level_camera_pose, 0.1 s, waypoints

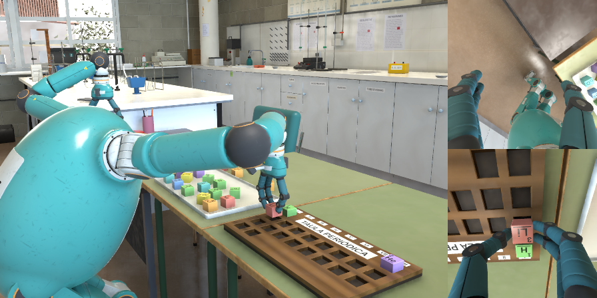R 129 433 1139, 1 100 0, -48 0 87, 29, tips 0 -23 145, 12 23 146, -12 23 146. L -481 273 1693, -1 100 0, 97 1 -25, 126, tips 0 75 145, 12 -74 147, -12 -74 147. Base. Camera 1251, -1 23 97, 100 2 0
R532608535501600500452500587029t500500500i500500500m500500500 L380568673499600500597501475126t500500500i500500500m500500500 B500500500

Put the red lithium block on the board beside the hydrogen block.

R532611535501600500452500588014t500513496i500491498m500491498 L380568673499600501597501475126
